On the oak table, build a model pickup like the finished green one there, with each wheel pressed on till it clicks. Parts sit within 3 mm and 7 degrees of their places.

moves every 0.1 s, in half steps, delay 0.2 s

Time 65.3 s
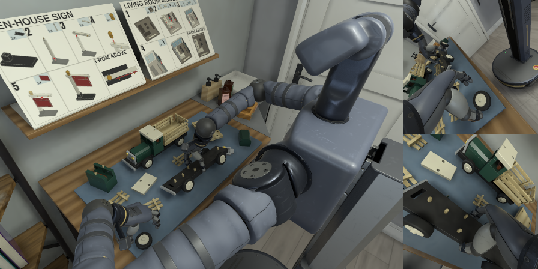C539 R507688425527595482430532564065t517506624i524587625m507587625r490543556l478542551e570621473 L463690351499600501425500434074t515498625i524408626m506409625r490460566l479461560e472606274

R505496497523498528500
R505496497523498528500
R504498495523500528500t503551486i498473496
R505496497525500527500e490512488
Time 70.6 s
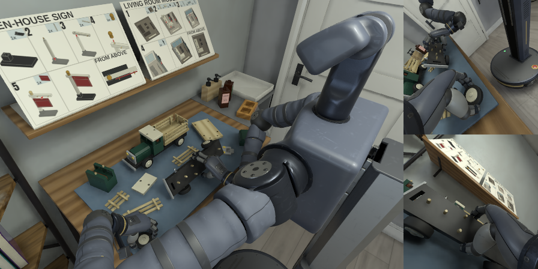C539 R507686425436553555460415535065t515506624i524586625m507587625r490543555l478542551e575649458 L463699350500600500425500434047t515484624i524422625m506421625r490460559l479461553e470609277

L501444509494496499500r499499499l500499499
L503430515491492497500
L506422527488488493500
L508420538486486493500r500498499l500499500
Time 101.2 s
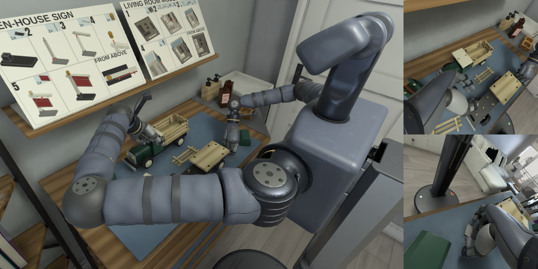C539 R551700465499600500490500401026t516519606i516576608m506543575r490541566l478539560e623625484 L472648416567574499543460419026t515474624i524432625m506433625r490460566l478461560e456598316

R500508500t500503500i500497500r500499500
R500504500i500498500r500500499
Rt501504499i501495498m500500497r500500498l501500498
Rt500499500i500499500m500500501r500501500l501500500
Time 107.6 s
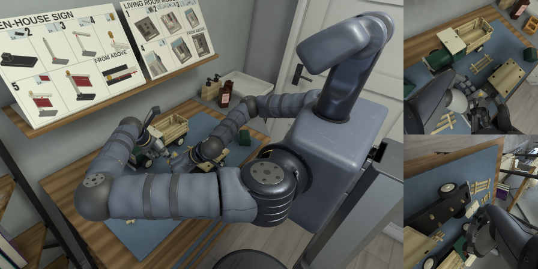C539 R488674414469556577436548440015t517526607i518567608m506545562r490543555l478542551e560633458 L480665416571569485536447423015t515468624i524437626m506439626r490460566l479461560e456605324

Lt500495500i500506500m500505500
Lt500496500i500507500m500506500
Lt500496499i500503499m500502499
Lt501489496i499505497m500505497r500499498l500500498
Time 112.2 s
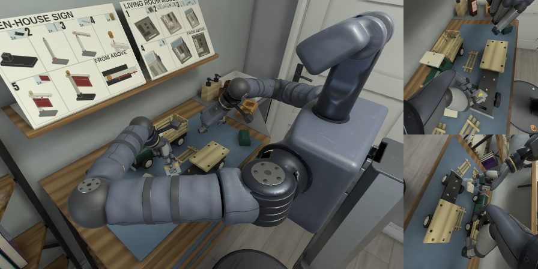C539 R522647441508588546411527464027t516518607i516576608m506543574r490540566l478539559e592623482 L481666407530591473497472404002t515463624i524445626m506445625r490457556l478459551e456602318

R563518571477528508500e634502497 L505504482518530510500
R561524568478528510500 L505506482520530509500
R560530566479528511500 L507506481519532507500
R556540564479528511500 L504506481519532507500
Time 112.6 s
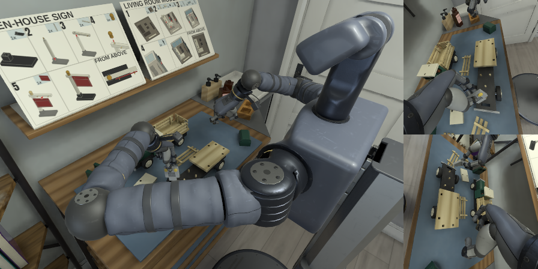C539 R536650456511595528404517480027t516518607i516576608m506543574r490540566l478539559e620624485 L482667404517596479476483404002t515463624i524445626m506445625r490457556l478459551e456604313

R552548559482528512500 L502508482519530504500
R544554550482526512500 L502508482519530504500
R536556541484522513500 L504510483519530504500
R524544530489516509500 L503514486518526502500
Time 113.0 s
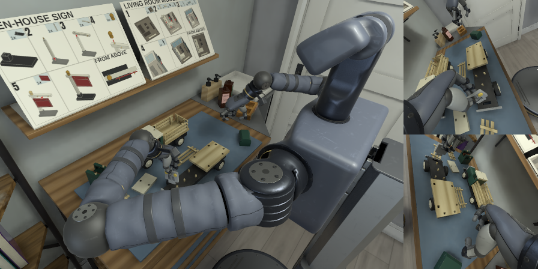C539 R548659469507599510400507499027t516518607i516576608m506543574r490540566l478539559e647617479 L483669400508599491455495411002t515463624i524445626m506445625r490457556l478459551e458606307

R513530516493512507500 L501518487514522500500e505506485
R506514506 L499522491509514499500
L498526497504508500500
R500500500 L500524500t503480492i497511495m499509496
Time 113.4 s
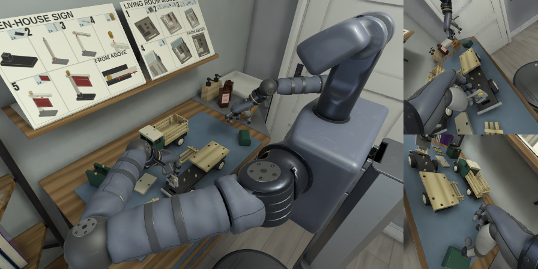C539 R553668475500600500401500511027t516518607i516576608m506543574r490540566l478539559e657611476 L483672397505600502438505421002t515463624i524445626m506445625r490457556l478459551e459609302

L501518502
hold
L502502499
hold
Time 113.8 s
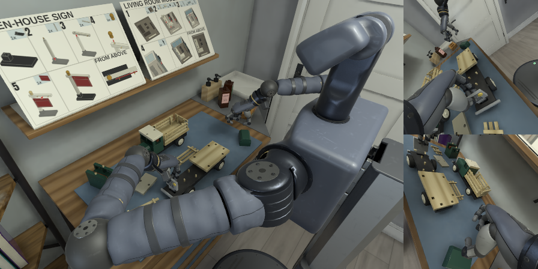C539 R554669475500600500401500512027t516518607i516576608m506543574r490540566l478539559e657611475 L483676397506600504436507424002t515463624i523445625m505445625r490457556l478459551e459611302

hold
hold
L499504498501502502500
L499506498502504503500
L502508499501504502500
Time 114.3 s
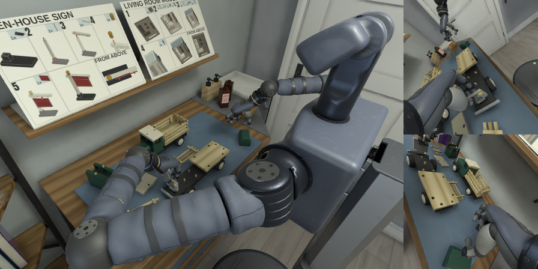C539 R554669475500600500401500512027t516518607i516576608m506543574r490540566l478539559e657611475 L483677397506600504436507424002t515463624i523445625m505445625r490457556l478459551e459611302

L502508499
L500508500
L500506500
L500508500
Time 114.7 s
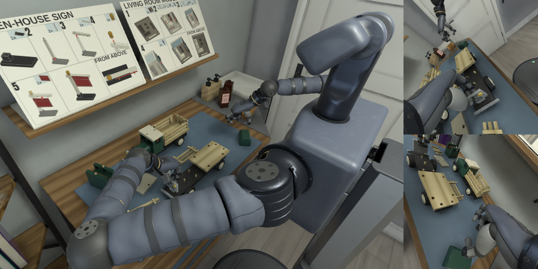C539 R554669475500600500401500512027t516518607i516576608m506543574r490540566l478539559e657611475 L483678397505600505434507425002t515463624i523445625m505445625r490457556l478459551e459612302

L499510498
L499510498
L500510500
L500510500
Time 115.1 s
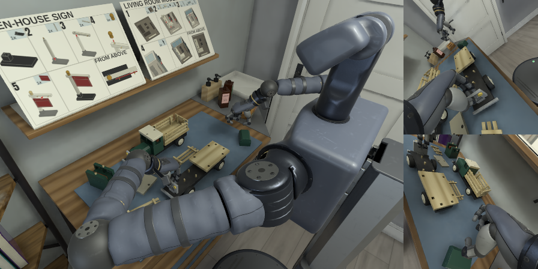C539 R554669475500600500401500512027t516518607i516576608m506543574r490540566l478539559e657611475 L483680397504600505434507425002t515463624i523445625m505445625r490457556l478459551e459613302

L500508500
hold
hold
Lt502485495i499508497m500507497
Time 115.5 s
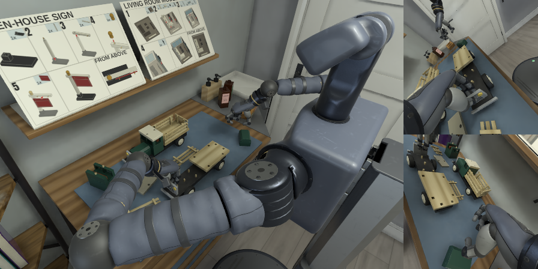C539 R554669475500600500401500512027t516518607i516576608m506543574r490540566l478539559e657611475 L483682397505600505434507425002t515463624i523445625m505445625r490457556l478459551e460613303

Lt501495498i500503499m500502499
Lt500501500i500499500m500499500
Lt500502500i499498500m500498500
Lt500503500i500497500m500497500
Lt500504500i500496500m500496500
Lt500506500i500494500m500493500r500502504l500500503
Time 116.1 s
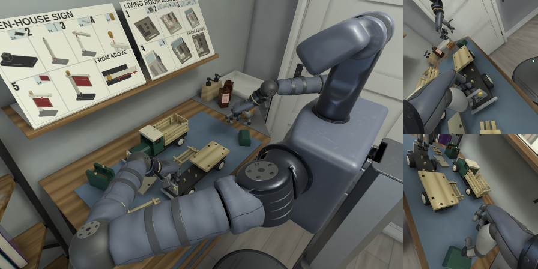C539 R554669475500600500401500512027t516518607i516576608m506543574r490540566l478539559e657611475 L483682397504600505434507425007t515465624i523443626m505443625r490457556l478459551e460613303

Lt500504500i500495500r500501504l500501503
Lt500502500m501496500r500502507l501502506
Lm501499500
Lr500500504l500500503
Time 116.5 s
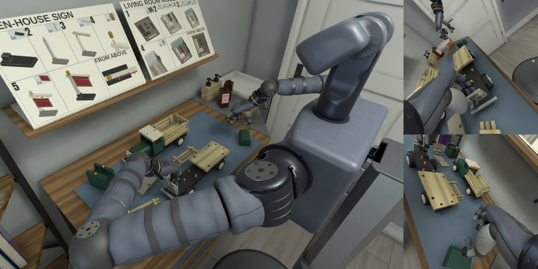C539 R554669475500600500401500512027t516518607i516576608m506543574r490540566l478539559e657611475 L483682397504600505434507425018t515470624i523437625m505437625r490458559l478459554e460614303

Lr500500502l500500502
Lr500500502l500500502
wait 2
Rt500500501i500501502m500500501 Lr500501501
Rt501496508i500507510m499501512
Rt502486516i502518516m498515535
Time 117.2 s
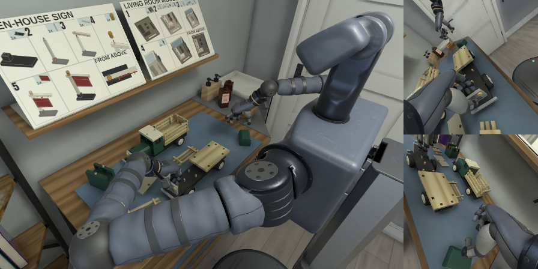C539 R554669475500600500401500512027t516518607i516576608m506543574r490540566l478539559e657611475 L483682397504600505434507425019t515470624i523437625m506436625r490459565l479461559e460614303

Rt501476516i504525514m499537547
Rt498475508i506521506m501558538
Rt499483501i506510501m502544519
Rt498492498i504503499m501528502
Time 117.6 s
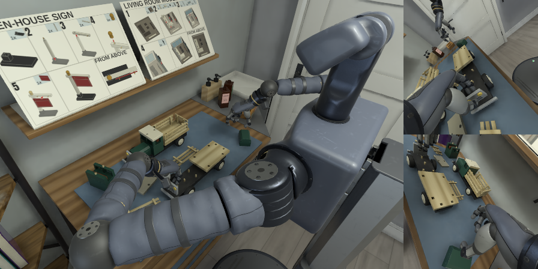C539 R554669475500600500401500512055t518505622i518595624m505555608r490540566l478539559e657611475 L483682397504600505434507425019t515470624i523437625m506436625r490460566l479461559e460614303

Rm500512499
Rt499499500
Rm500504500
hold
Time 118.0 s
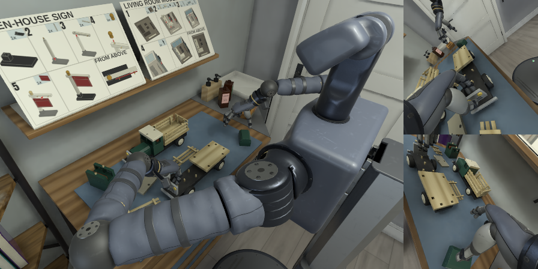C539 R554669475500600500401500512096t515488623i523605624m506602625r490540566l478539559e657611475 L483682397504600505434507425019t515470624i523437625m506436625r490460566l479460559e460614303

hold
hold
R509506506t500508501i500487501m500492500 L500496500
R519512514500498500500t500511501i500485501m500488500 L500488500
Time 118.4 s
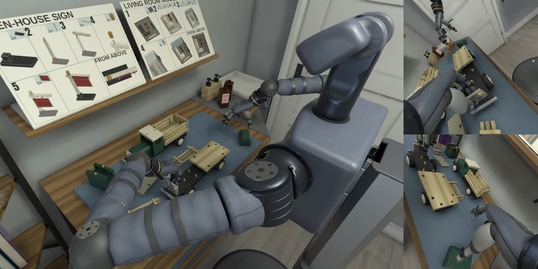C539 R554669475500600500401500512096t515488623i524606624m506606625r490540566l478539559e657611475 L483682397504600505434507425019t515470624i523437625m506436625r490460566l479460559e460614303

R535526525500494500500t500513501i500493501m500488500 L499476498
R548540533500492500500t500506500i500496500m500495500 L498466497501498502500
R550548537500494500500i500499500m501500500 L495462492499492503500
R546550534500494500500t500505501i500494500m500498500r500500499 L490464488498486501500
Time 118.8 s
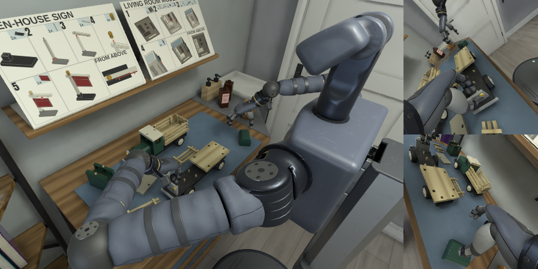C539 R559673479500600500400500509080t515500624i524594625m506594625r490540566l478539559e660607474 L483679396504600505434507425019t515470624i523437625m506436625r490460566l479460559e460613302

R535542525500494500500t500502500i500499500m500497500r500501500 L484470482498478501500
R521528515t500506500i500498500 L480480480498472501500
R509512506t500511500i500496500m500495500r500500498l501500498 L478486476498468501500
Rt500499500i500501500m500499500r500499500l500500501 L477488475497466499500
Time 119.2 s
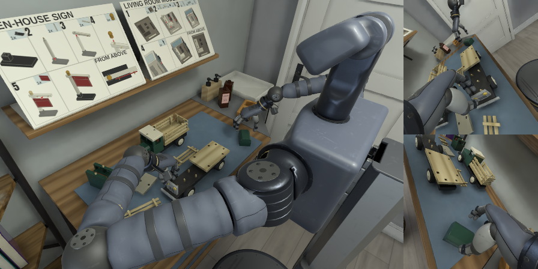C539 R568683486500600500400500505073t515503625i523590625m506592625r490540566l478539559e663603472 L480672393502600505444505417019t515470624i523437625m506436625r490460566l479460559e461609297

L477490475497466499500
Rr500500501 L477492475498468501500
L477492475498468501500
L477494475498466501500
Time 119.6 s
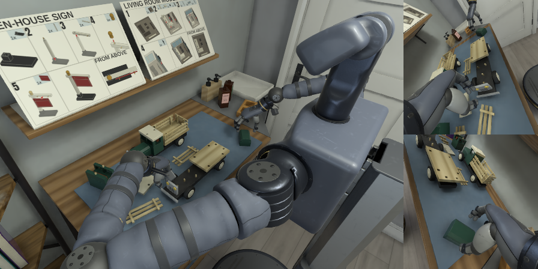C539 R568683486500600500400500505071t515505625i524590625m506591625r490540566l478539560e663603472 L475669388501600503467504406019t515470624i523437625m506436625r490460566l479460559e464606288

Rt500499500 L477496475498466501500
L477498475497468499500
L477500475497468499500
L475502473497468499500
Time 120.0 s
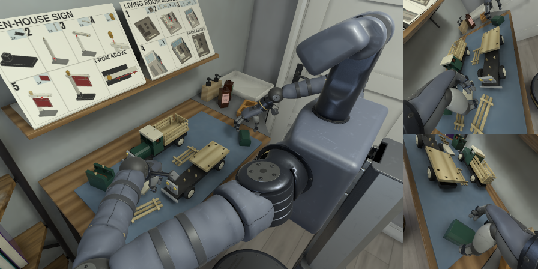C539 R568683486500600500400500505073t515503625i524591625m506591625r490540566l478539560e663603472 L470668382500600502491502400019t515470624i523437625m506436625r490460566l479460559e467603281

L478502476498470501500
L480502480498472501500
L486502485499480498500
L492502491499488498500
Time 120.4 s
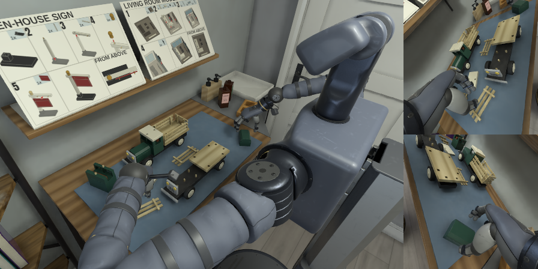C539 R568683486500600500400500505074t515502625i524591625m506591625r490540566l478539560e663603472 L465668377500600501514501401019t515470624i523437625m506436625r490460566l479460559e471602275

L495502496498494501500
hold
hold
R502506499
